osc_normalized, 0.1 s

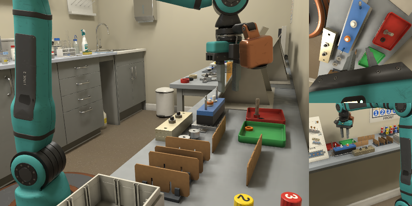R 562 362 107, 2 -2 -100, 45 89 0, 31. Camera 952 -253 244, -73 65 -24, 67 74 -4

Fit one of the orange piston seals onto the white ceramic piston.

[0.090, -0.009, -0.046, -0.009, 0.001, 0.282, 0.43]
